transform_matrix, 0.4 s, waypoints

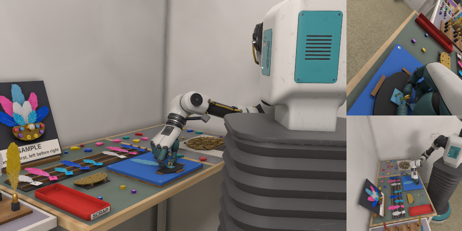R 319 -231 18, 1 -2 -100, 54 84 -1, 9, tips 17 30 107, 19 62 108, 6 45 63, -10 43 56, -22 42 51. Base. Camera 281 866 391, 2 -98 -18, -100 -3 4
matrix: -0.843 0.537 0.010 0.319 0.537 0.843 -0.017 -0.231 -0.018 -0.008 -1.000 0.018; gripper: 0.009; thumb: 0.017 0.030 0.107; index: 0.019 0.062 0.108; middle: 0.006 0.045 0.063; ring: -0.010 0.043 0.056; little: -0.022 0.042 0.051
base: 0.000 0.000 0.000

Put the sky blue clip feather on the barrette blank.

matrix: -0.806 0.592 0.009 0.319 0.591 0.806 -0.016 -0.231 -0.017 -0.008 -1.000 0.018; gripper: 0.000; thumb: 0.018 0.035 0.104; index: 0.019 0.056 0.105; little: -0.021 0.041 0.051
base: 0.001 0.000 0.000
